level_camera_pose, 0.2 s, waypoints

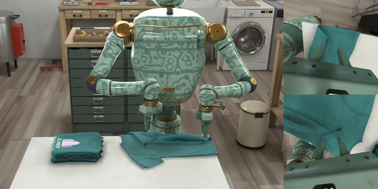R 49 923 1807, 0 100 0, -78 0 -62, 40. L 317 947 1793, 1 100 0, 0 0 -100, 43. Base. Camera 1803, 0 38 92, 100 -1 0
R512731702500600500422500438040 L579737698501600500500500400043 B500500500

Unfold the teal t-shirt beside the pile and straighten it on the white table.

R506733691501600500419501441040 L582738691500600501501501400044
